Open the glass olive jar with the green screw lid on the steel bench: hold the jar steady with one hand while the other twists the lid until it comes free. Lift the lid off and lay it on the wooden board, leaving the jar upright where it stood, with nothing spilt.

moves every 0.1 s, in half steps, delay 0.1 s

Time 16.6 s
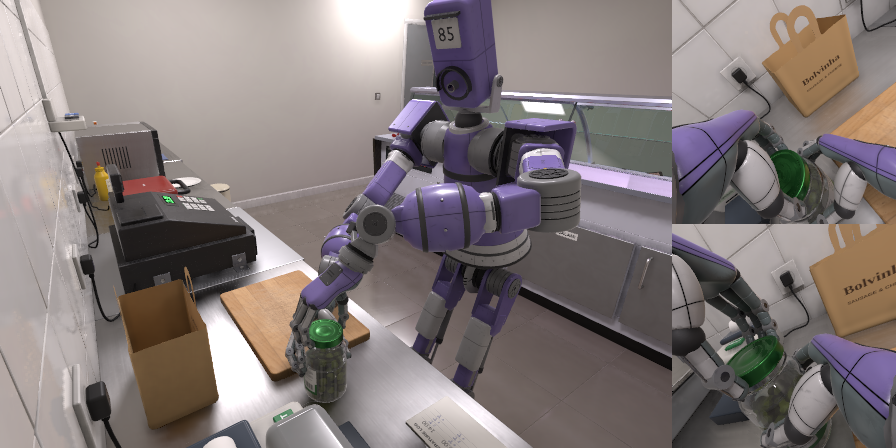C521 R494627398537546419409500458076t515504625i521595627m505595625r488592622e519598518 L493610399500600501585500552063t515492625i522415625m504412625r488417622e588549404

L498498498500408498500
L501498496500408498500
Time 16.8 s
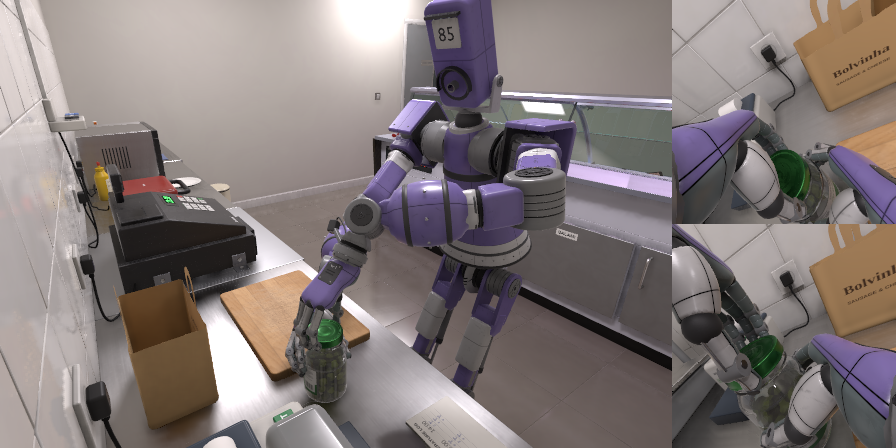C521 R494627398537546419409500458076t515504625i521595627m505595625r488592622e519598518 L492610398500600501564500577063t515492625i522415625m504413625r488417622e583549407

L500500498498406498500e425502551
L502500498498408498500
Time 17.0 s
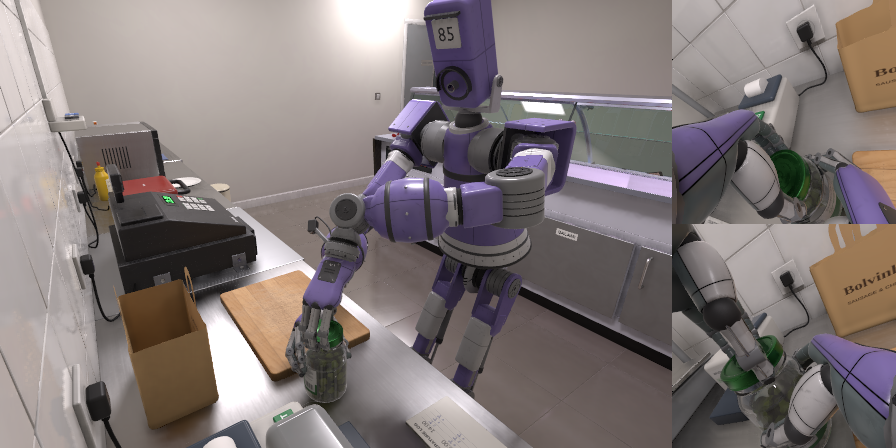C521 R494627398537546419409500458076t515504625i521595627m505595625r488592622e519598518 L492609398499600501534499594063t516492625i522415625m504413625r488417622e576550411

L502498498500410498500e423504569
L502498498500416498500
